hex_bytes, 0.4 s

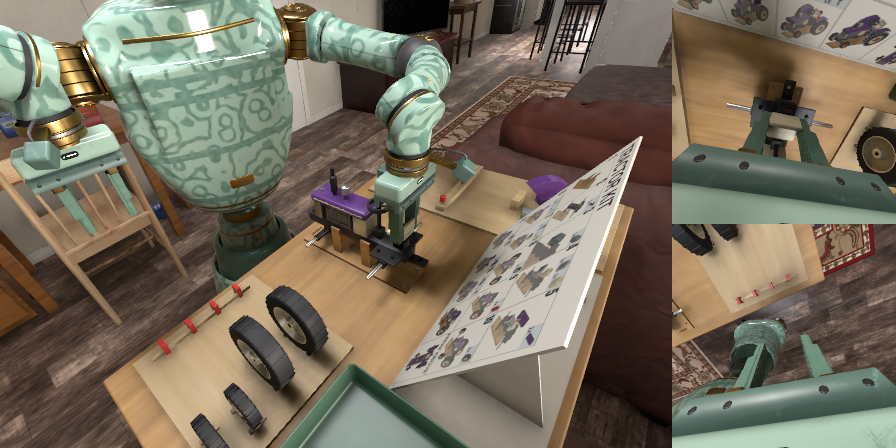R -365 266 402, 1 100 0, -77 0 -64, 47. L 83 379 456, -1 100 0, -65 -1 -76, 37. Base. Camera 498, -6 61 79, 100 9 0

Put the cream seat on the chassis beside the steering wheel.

8008008008008008009228008008008008008008D3800800800
